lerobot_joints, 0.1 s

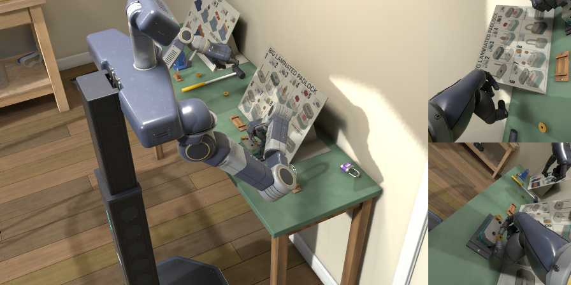R joints 16 50 -75 78 74 -65 -46, 430 76 59, 0 1 -100, -9 100 1, 4, tips 17 33 106, 19 59 108, 6 45 63, -10 43 56, -22 41 51. L joints 81 39 -47 93 72 -76 -75, 496 426 183, 49 13 -86, -64 73 -25, 14, tips 17 -26 106, 17 -68 108, 7 -43 74, -10 -40 66, -22 -39 59. Torso joints 661. Base. Camera -299 -1254 1346, 30 71 -64, 90 -42 -5
{"right_j1.pos": 16.2, "right_j2.pos": 50.1, "right_j3.pos": -74.9, "right_j4.pos": 77.6, "right_j5.pos": 74.0, "right_j6.pos": -65.2, "right_j7.pos": -45.8, "right_grip.pos": 4, "right_thumb_x.pos": 16.6, "right_thumb_y.pos": 33.4, "right_thumb_z.pos": 106.2, "right_index_x.pos": 19.2, "right_index_y.pos": 58.8, "right_index_z.pos": 108.5, "right_middle_x.pos": 6.3, "right_middle_y.pos": 45.1, "right_middle_z.pos": 62.9, "right_ring_x.pos": -9.9, "right_ring_y.pos": 43.0, "right_ring_z.pos": 56.1, "right_little_x.pos": -22.0, "right_little_y.pos": 41.5, "right_little_z.pos": 50.8, "left_j1.pos": 81.4, "left_j2.pos": 38.6, "left_j3.pos": -47.0, "left_j4.pos": 92.5, "left_j5.pos": 72.3, "left_j6.pos": -76.1, "left_j7.pos": -75.2, "left_grip.pos": 15, "left_thumb_x.pos": 17.1, "left_thumb_y.pos": -26.2, "left_thumb_z.pos": 106.4, "left_index_x.pos": 17.1, "left_index_y.pos": -68.0, "left_index_z.pos": 107.7, "left_middle_x.pos": 6.6, "left_middle_y.pos": -43.2, "left_middle_z.pos": 73.7, "left_ring_x.pos": -9.7, "left_ring_y.pos": -40.4, "left_ring_z.pos": 65.6, "left_little_x.pos": -21.5, "left_little_y.pos": -39.3, "left_little_z.pos": 59.2, "t1.pos": 660.5, "forward.pos": 0.0, "left.pos": 0.0, "turn_left.pos": 0.0}

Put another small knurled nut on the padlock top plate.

{"right_j1.pos": 16.3, "right_j2.pos": 50.1, "right_j3.pos": -75.2, "right_j4.pos": 78.0, "right_j5.pos": 73.4, "right_j6.pos": -65.4, "right_j7.pos": -45.3, "right_grip.pos": 0, "right_thumb_x.pos": 17.2, "right_thumb_y.pos": 38.8, "right_thumb_z.pos": 103.7, "right_index_x.pos": 19.8, "right_index_y.pos": 51.2, "right_index_z.pos": 104.4, "right_middle_x.pos": 6.3, "right_middle_y.pos": 44.3, "right_middle_z.pos": 62.6, "right_ring_x.pos": -10.1, "right_ring_y.pos": 42.8, "right_ring_z.pos": 56.0, "right_little_x.pos": -21.7, "right_little_y.pos": 41.5, "right_little_z.pos": 50.7, "left_j1.pos": 81.5, "left_j2.pos": 38.5, "left_j3.pos": -47.0, "left_j4.pos": 92.7, "left_j5.pos": 72.3, "left_j6.pos": -76.1, "left_j7.pos": -75.1, "left_grip.pos": 15, "left_thumb_x.pos": 17.4, "left_thumb_y.pos": -26.3, "left_thumb_z.pos": 106.4, "left_index_x.pos": 16.9, "left_index_y.pos": -68.0, "left_index_z.pos": 107.6, "left_middle_x.pos": 6.6, "left_middle_y.pos": -43.9, "left_middle_z.pos": 73.0, "left_ring_x.pos": -9.8, "left_ring_y.pos": -40.4, "left_ring_z.pos": 65.7, "left_little_x.pos": -21.4, "left_little_y.pos": -39.5, "left_little_z.pos": 58.6, "t1.pos": 660.5, "forward.pos": -0.2, "left.pos": 0.1, "turn_left.pos": 0.0}
